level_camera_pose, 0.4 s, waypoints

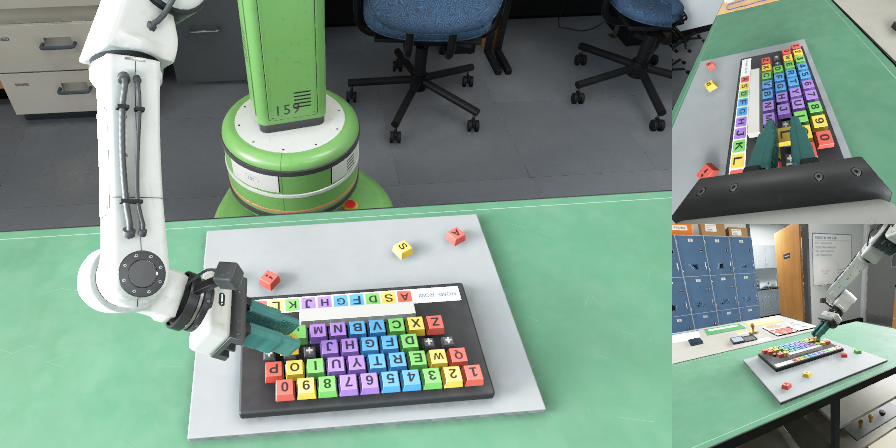R -66 643 424, 80 60 6, 8 0 -100, 21. Base. Camera 722, 0 72 70, 100 0 0
R484661356580560506508500400021 B500500500

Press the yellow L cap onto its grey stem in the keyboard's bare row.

R484663356580560506508500400015 B501500500
